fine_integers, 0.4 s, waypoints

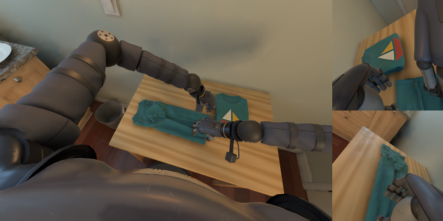R 329 -104 859, 2 6 -100, 32 95 6, 40, tips 15 19 124, 21 74 125, 4 74 125, -12 75 122, -28 77 109. L 474 -106 858, -1 4 -100, -29 95 4, 35, tips 15 -22 124, 21 -72 125, 4 -72 125, -12 -73 122, -27 -75 109. Camera 114 13 1426, 48 11 -87, 22 -98 0
32871,-10353,85867,5039,30934,894,3993,1485,1929,12435,2101,7410,12526,387,7434,12513,-1231,7453,12179,-2752,7683,10926,47401,-10582,85803,4682,-31032,-610,3548,1496,-2156,12434,2111,-7190,12543,400,-7217,12522,-1236,-7291,12165,-2730,-7476,10939

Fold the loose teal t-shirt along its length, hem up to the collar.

32535,-13713,84583,5759,30778,955,3970,1480,1908,12472,2098,7412,12568,387,7399,12558,-1228,7459,12176,-2753,7700,10925,46878,-14248,84527,5765,-30807,-713,3604,1510,-2143,12435,2109,-7208,12546,397,-7211,12525,-1239,-7252,12168,-2717,-7537,10926
